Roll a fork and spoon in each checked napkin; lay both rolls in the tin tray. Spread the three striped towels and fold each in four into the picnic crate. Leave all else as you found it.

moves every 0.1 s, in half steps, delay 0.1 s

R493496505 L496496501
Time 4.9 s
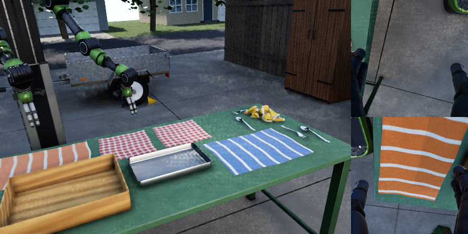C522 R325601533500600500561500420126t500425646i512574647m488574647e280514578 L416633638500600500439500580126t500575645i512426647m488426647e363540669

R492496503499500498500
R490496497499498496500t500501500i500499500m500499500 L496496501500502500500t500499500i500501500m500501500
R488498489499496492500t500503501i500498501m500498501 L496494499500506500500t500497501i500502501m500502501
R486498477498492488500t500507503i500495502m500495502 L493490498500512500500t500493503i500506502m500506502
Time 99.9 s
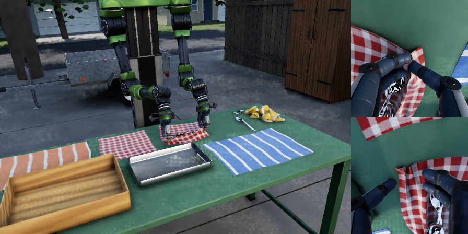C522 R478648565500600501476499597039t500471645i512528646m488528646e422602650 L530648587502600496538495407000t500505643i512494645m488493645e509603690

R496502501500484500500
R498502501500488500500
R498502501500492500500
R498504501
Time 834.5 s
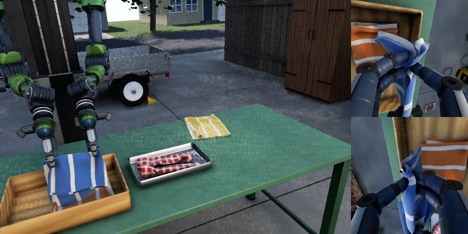C522 R389604440512595472464531588000t500493643i512509645m488508645e319550536 L420603453512595470536468412000t500507642i512491645m488492645e400550571

hold
R502512493497500499500 L504512492492500496500
R505526485492500496500 L507526485485500495500
R507540478490500495500 L508540480482500491500
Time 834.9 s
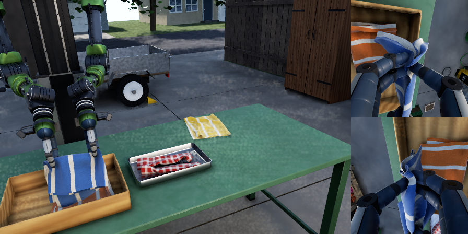C522 R389605439512595471464531588000t500493643i512509645m488508645e319550536 L421604452513594469535466413000t500507642i512491645m488492645e400550571

R508544480488500496500 L506544481480500492500
R505546485490500495500 L504546488482500491500
R502546495490500495500 L501546496483500493500
R499546503490500495500 L498548505485500495500
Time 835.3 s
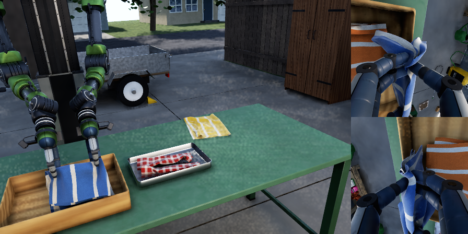C522 R391612436514593465465537586000t500493643i512509645m488508645e321548534 L422612448517590459534456417000t500507642i512491645m488492645e400550570

R496548512490500495500 L493548511488500496500
R492548520490500497500 L491548518490502497500
R488548527 L488546526
R483544542 L483544542
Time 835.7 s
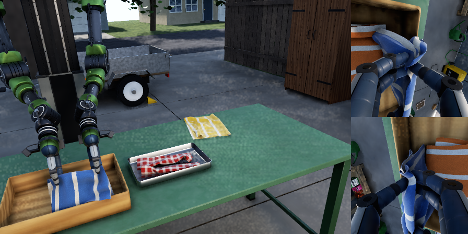C522 R390620437516590460466543584000t500493643i512509645m488508645e321549535 L422620450519586453533449420000t500507642i512491645m488492645e399550571

R476544557 L476542557
R471544568 L473544569
R471548569 L471548569503500501500
R472552565503500501500 L475554566507500502500
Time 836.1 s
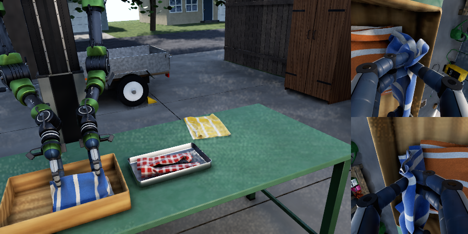C522 R387628446516590460466543584000t500493643i512509645m488508645e317551540 L418627459519586453532449420000t500507642i512491645m488492645e398552577

R475556562504500501500 L475558562512500504500
R473558562507500502500 L475558562517500507500
R474556564508500504500 L474558564520500508500
R475548562508500504500 L476550559517500507500
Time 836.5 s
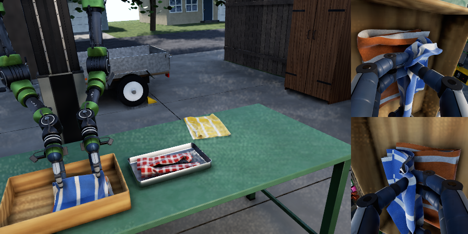C522 R382637456515591462466541585000t500493643i512509645m488508645e314553545 L414637469517590459533455417000t500507642i512491645m488492645e397554583

R478536552 L479540550513500506500
R484526538 L485530537
R489520523 L489520523
R494514513 L494514513
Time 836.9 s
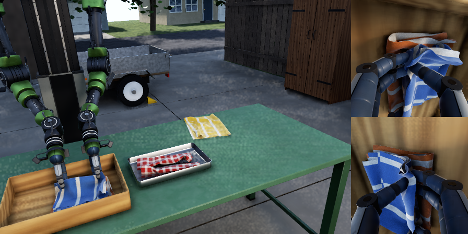C522 R379644464514592464466538586000t500493643i512509645m488508645e311555549 L411644477514593465535462414000t500507642i512491645m488492645e397555586

hold
hold
R499500503 L499500503
hold
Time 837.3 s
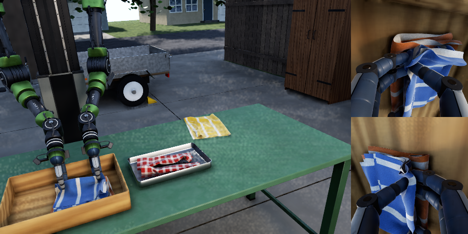C522 R379645465514592465465538586000t500493643i512509645m488508645e310555550 L410645478514593465535463414000t500507642i512491645m488492645e397555586

hold
hold
hold
R501484497 L502488493499500498500
R503470490 L505476485497500499500
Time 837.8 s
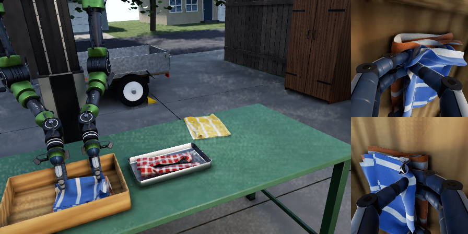C522 R379645465514592465465538586000t500493643i512509645m488508645e310555550 L410645478514593465535463414000t500507642i512491645m488492645e397555586

R507454483497500499500 L508464476495500498500
R509446478495498498500 L512460473495500498500
R512442473492498496500 L513458470495500498500
R513440470492500496500 L513460470495500498500
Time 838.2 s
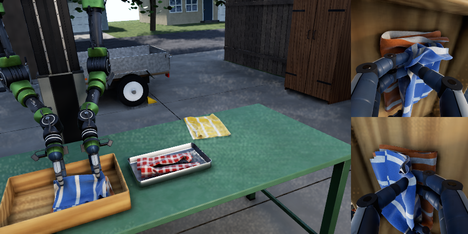C522 R380638462515592463465540585000t500493643i512509645m488508645e309555550 L412640474515592463534460415000t500507642i512491645m488492645e397555586

R516440467490500497500 L513462470495500498500
R517442464490500497500 L513466472495500498500
R520454461490500495500 L512470474495498498500
R521466457490500495500 L511472477495498498500
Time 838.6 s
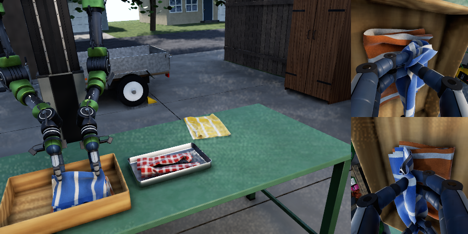C522 R383629456517590459466544583000t500493643i512509645m488508645e309555550 L414634469516591461534458416000t500507642i512491645m488492645e397554584

R521478452 L508474480495500498500
R523486450493500498500 L506478481495500498500
R524490449495500498500 L503482484495500498500
R522494454 L502486489495500498500
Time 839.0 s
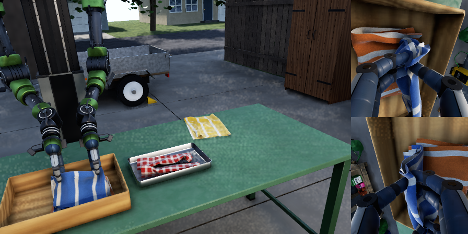C522 R387626448518587455467548581000t500493643i512509645m488508645e313553545 L415630465517589458534455417000t500507642i512491645m488492645e398554582

R515496469497500499500 L500490494
R505496485
hold
hold
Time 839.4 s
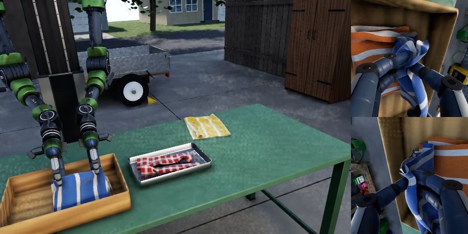C522 R389625443519587454467550580000t500493643i512509645m488508645e318551540 L416629463518588457533453418000t500507642i512491645m488492645e398554582

hold
hold
hold
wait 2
R499514503495500498500 L498508507497500499500
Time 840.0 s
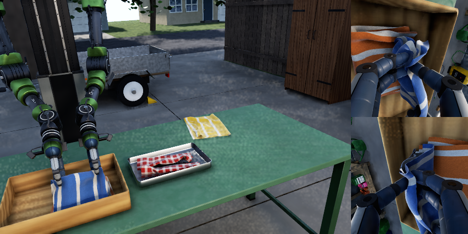C522 R389625443519587454467550580000t500493643i512509645m488508645e318551540 L415629463518588457533453418000t500507642i512491645m488492645e398554582

R498530507490500497500 L495518515
R496546514492500496500 L492528524
R493548522 L489532529
R488548532502500499500 L489536534503500501500
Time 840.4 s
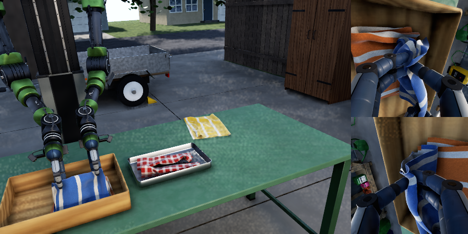C522 R389629444519585451468553579000t500493643i512509645m488508645e319551540 L415632465518588456533452419000t500507642i512491645m488492645e397554582

R482546540508500504500 L485538537505500502500
R479544548515500505500 L483540542510500503500
R479542548517500507500 L482540545510500505500
R481536543517500507500 L484536539510500505500
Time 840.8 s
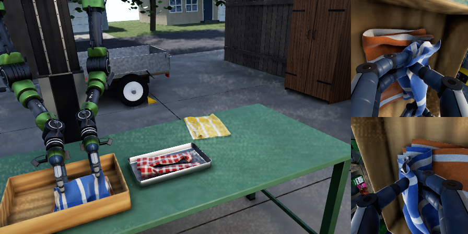C522 R387637449519587454467550580000t500493643i512509645m488508645e318551540 L413638471517589458534454418000t500507642i512491645m488492645e397555585

R485530535515500507500 L487528530510500505500
R488522527513500506500 L490520520508500504500
R490516520510500505500 L493516515507500502500
R492510513507500502500 L495510510505500502500
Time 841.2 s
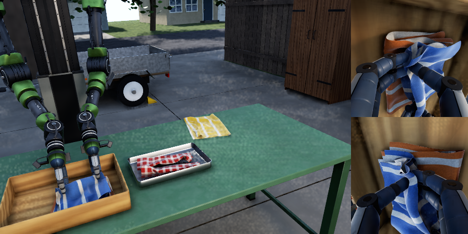C522 R384643455515591462466541584000t500493643i512509645m488508645e317552542 L410643476515592463535460415000t500507642i512491645m488492645e397555586

R494504508504500501500 L498506507
hold
hold
hold
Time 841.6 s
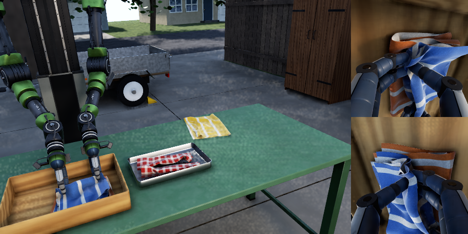C522 R383645457514592465465538586000t500493643i512509645m488508645e317552542 L410645477514593465535462414000t500507642i512491645m488492645e397555586

hold
Ri500492497
Rt500509496 L499498503
R499498503t500508497i500493498m500494498 Lt500493497i500508497m500507497
R498498505t500502499i500498499m500498499 L498496505t500499500i500503499m500501499
Rt500493502i500505501m500506501 Lt500508502i500495501m500494501
R496498508t500490502i500507501m500508501 L496496508t500511503i500493501m500491502
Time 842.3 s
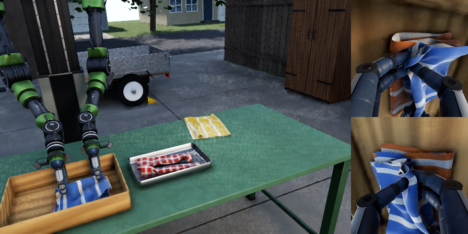C522 R383645457514593465465538586000t500492643i512510645m488509645e317552542 L410645478514593465535462414000t500507643i512490645m488492645e397555586

Rt500489502i500508501m500508501 L496498508t500512503i500492501m500491502
R496498508t500494501i500505501 L496498508t500506502i500495501m500495501
R496498508 L496498508
R496498512 L497498510
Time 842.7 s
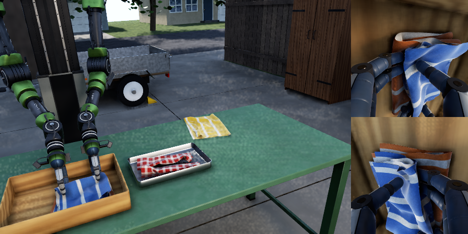C522 R382645458514592465465538586018t500482645i512517647m488517646e316552543 L409645478514593465535462414018t500519646i512483647m488483647e397555587

R493498517503500501500 L496498512503500501500
R490498525507500502500 L495498515505500502500
R485498535510500505500 L493498517510500503500
R483498542515500505500 L492498520515500505500
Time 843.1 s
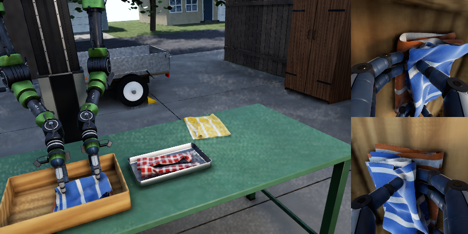C522 R381645461514593467465536587019t500482645i512517647m488517647e315553545 L409645480513593467535464414018t500519646i512483647m488483647e397555589

R480498545517500507500 L492498520517500507500
R481498543520500508500 L493500517520500508500
R485498537520500510500 L495498515520500508500
R490494527520500510500 L494494508522500509500
